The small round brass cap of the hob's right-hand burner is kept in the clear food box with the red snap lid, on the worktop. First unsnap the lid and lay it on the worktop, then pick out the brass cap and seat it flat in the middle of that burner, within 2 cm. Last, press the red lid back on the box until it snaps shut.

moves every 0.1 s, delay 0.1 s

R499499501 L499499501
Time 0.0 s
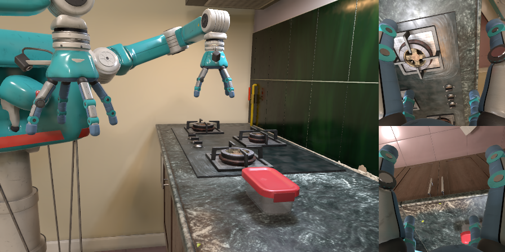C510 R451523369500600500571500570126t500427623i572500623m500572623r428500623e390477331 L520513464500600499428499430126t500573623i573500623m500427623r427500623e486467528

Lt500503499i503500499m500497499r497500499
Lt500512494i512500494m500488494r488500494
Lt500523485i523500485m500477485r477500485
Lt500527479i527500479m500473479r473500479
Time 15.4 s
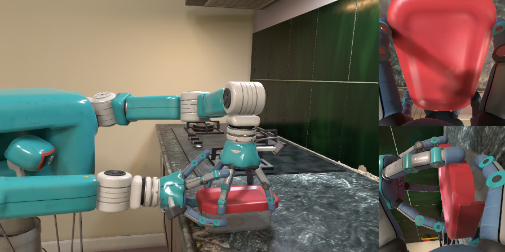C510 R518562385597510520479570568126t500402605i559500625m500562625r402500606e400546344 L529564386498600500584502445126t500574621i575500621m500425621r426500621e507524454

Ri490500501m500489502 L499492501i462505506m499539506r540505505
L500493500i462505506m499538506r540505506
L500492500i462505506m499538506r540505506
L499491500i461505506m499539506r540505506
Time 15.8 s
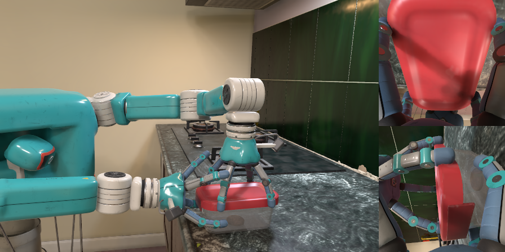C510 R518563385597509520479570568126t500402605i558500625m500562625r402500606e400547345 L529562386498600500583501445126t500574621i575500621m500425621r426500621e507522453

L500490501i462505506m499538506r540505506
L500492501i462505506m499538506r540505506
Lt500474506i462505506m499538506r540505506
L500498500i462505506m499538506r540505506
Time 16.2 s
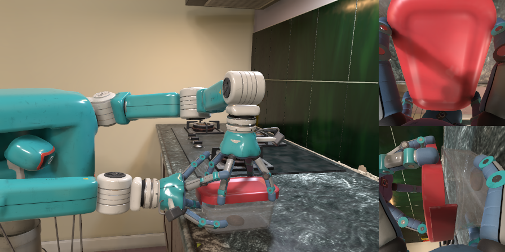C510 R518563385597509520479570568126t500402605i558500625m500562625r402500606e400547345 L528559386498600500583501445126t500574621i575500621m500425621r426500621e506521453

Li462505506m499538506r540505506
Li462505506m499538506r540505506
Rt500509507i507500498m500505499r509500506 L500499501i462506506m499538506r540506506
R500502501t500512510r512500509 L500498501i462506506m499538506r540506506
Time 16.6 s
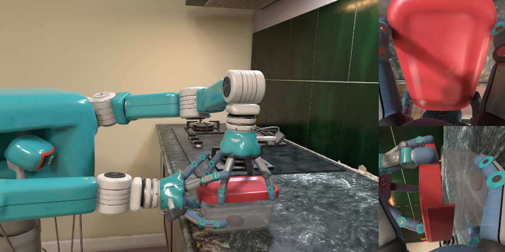C510 R518563385597509520479570568126t500402605i558500625m500562625r402500606e400547345 L528559386498600500583501445126t500574621i575500621m500425621r426500621e506521453

Rt500499500i502500499m500501499r500500501 L500497501i462506506m499538506r540506506
R499497501t500505504i524500490m500523489r506500504 L499496501i462506506m499538506r540506506
R498496502m500521491 L499495501i462506506m499538506r540506506
R499495501i519500492m500518492 Lt500473505i462506506m499538506r540506505
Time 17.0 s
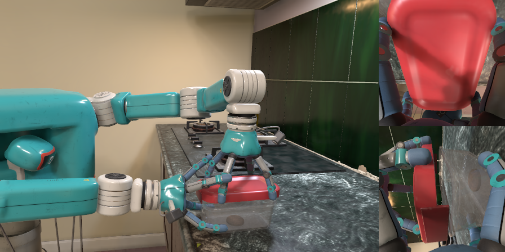C510 R518563385597510520479570568126t500408611i567500623m500569623r407500611e400547345 L529558386498600500583501445126t500574621i575500621m500425621r426500621e506521453

R497495500m500506496 L499497500i462506506m499538506r540506505
R491497499t500501500m500502499 L499497500i462506506m499538506r540506506
R481497497 L499496500i462506506m499538506r540506505
R469495495 L499496501i462506506m499538506r540506505
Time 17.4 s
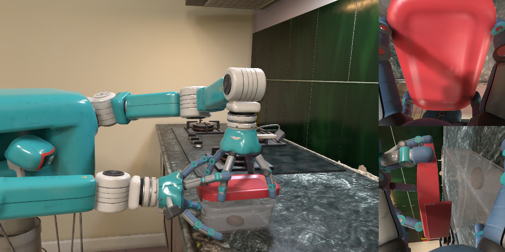C510 R515562385597510520479570568126t500414615i586500615m500586615r414500615e398546340 L529557386498600500583501445126t500574621i575500621m500425621r426500621e506520453

R459493493 L499497506i462506506m499538506r540506506
R452492492 L499497516i462506506m499538506r539506506
R453492492 L499498529500500499500i462506506m499538506r539506506
R459492494 L499499541i462506506m499537506r539506506
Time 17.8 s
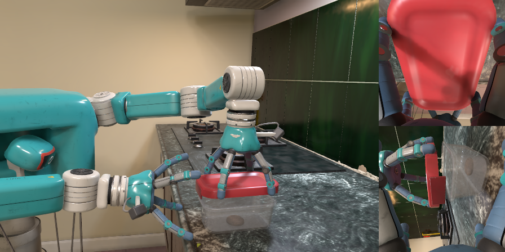C510 R497560381597510520479570568126t500414615i586500615m500586615r414500615e386543325 L528556390499600500583501445126t500574621i575500621m500425621r426500621e508520460

R472494497 L498499549500500499500i462506506m499537506r539506506
R488497499 L498498554i462506506m499537506r539506506
L499500555501500499500i462506506m499537506r539506505
R500498501 L499505554501500498500i462506506m499537506r539506505
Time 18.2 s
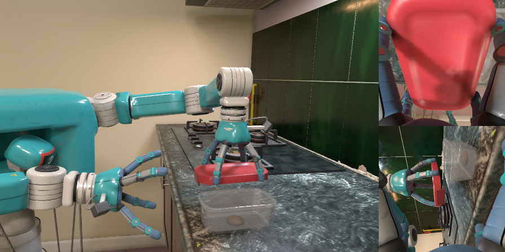C510 R488558379597510520479570568126t500414615i586500615m500586615r414500615e382542321 L528556409500600500583499445126t500574621i575500621m500425621r426500621e510520477

R499498501 L498516544i462506506m499537506r539506506
L498531528501500499500i462506506m499537506r539506506
L499537514501500499500i462506506m499537506r539506505
L499532505i462506506r539506505
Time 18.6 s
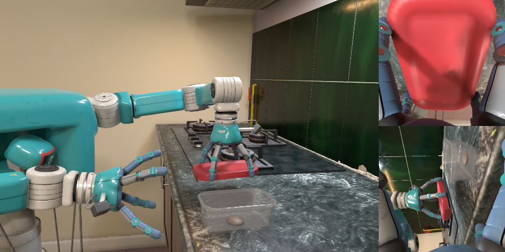C510 R488558380597510520479570568126t500414615i586500615m500586615r414500615e382542321 L527567428503600501583498445126t500574621i575500621m500425621r426500621e507522497

L499522501500500499500i462506506r539506506
L499514500i462506506r539506506
L499508500t500473506i462506506r539506506
Li462506506r539506505
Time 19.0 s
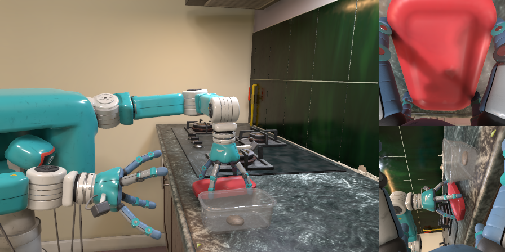C510 R488558379597510520479570568126t500414615i586500615m500586615r414500615e382542321 L527576428504600501583497445126t500574621i575500621m500425621r426500621e507524498

Li462506506r539506505
Li462506506r539506505
Li462506506r539506505
Lt500486504i481503505m500518505r519503505
L500502501t500500499i500500501m500500501r500500501
Lt500501500i501500500m500499500r499500500
Lt500502500i501500500m500498500r498500500
